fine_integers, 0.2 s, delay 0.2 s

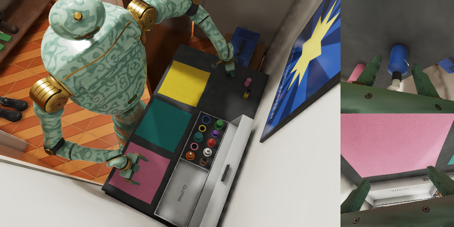R 379 -218 92, 44 18 -88, -38 92 -1, 110. L 363 572 46, 25 25 -94, -72 70 -1, 60. Base. Camera 635 -207 1299, -27 24 -93, 75 66 -5
37933,-21848,9202,-5197,26031,1237,11000,36341,57153,4574,-10937,25835,1877,5987,0,0,0

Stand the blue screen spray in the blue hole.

37934,-21852,9198,-5197,26031,1238,11000,36361,57164,4534,-10943,25822,1877,5187,3,2,0
